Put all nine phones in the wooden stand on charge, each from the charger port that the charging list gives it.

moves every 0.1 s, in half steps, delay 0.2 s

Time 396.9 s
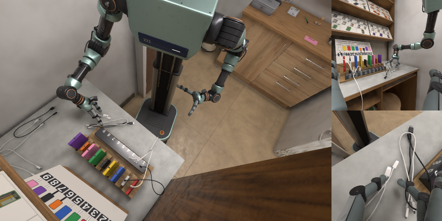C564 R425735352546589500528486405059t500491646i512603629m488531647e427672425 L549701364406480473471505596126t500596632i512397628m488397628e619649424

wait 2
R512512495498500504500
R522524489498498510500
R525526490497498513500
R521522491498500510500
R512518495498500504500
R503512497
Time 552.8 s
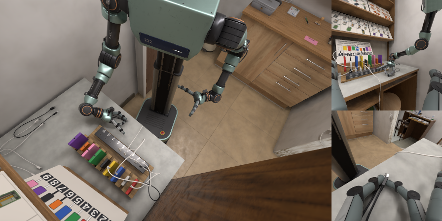C564 R462742342583556498514477404051t500486646i512604628m488505644e443677409 L550701363406480473471505596126t500596632i512397628m488397628e620648424

Rt500513493m500483490
Rt500515492
Rt500518491m500484491
Rt500520490m500483490
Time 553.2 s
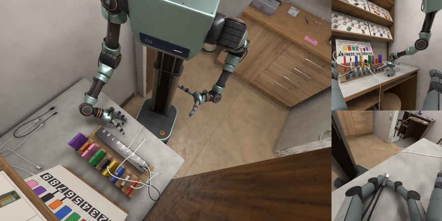C564 R463742342583556498513477404050t500486645i512604628m488504644e444677409 L550701363406480473471505596126t500596632i512397628m488397628e620648424

Rt500523489
Rt500523488
Rt500523488
hold
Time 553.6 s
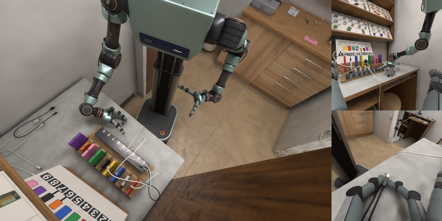C564 R463742342583556498514477404050t500488645i512604628m488506644e444677409 L550701363406480473471505596126t500596632i512397628m488397628e620648424

Rt500521489
Rt500520489
Rt500519490
Rt500518490
Rt500517491
Rt500515491
Rt500514492
R500500500t500513492
R498486501
